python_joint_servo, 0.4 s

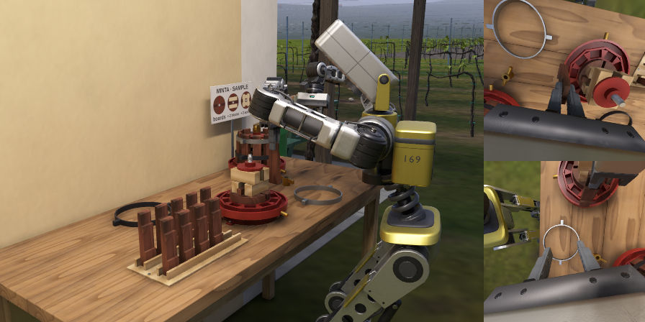R joints 136 68 -104 126 -50 87 150, 300 -195 272, 1 32 -95, 100 0 1, 48. L joints 110 3 -91 83 -69 93 62, 394 -62 220, -1 0 -100, 32 95 0, 11. Torso joints 351. Base. Camera -100 1476 598, 36 -90 -26, -93 -37 -1
right.servo_j([2.370, 1.190, -1.809, 2.202, -0.877, 1.524, 2.626])
right.gripper.move(0.048)
left.servo_j([1.928, 0.056, -1.583, 1.455, -1.210, 1.620, 1.082])
left.gripper.move(0.011)
torso.move(0.351)
base.move(0.000, 0.000, 0.000)

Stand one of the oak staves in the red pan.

left.servo_j([1.916, 0.027, -1.599, 1.381, -1.224, 1.616, 1.087])
left.gripper.move(0.000)
